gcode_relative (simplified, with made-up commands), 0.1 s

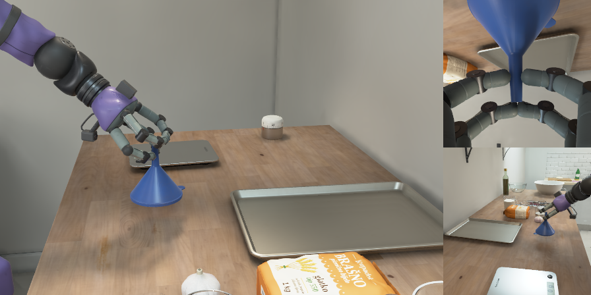R 370 377 146, 69 33 -64, -43 90 0, 9, tips 18 -13 131, 18 12 131, -18 6 130, -18 -6 130. Camera 962 -245 441, -56 76 -32, 80 59 0

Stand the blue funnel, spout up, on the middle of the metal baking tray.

G91 G1 X19.0 Y14.4 Z1.0 A-0.2 B0.0 C1.4 S0.0
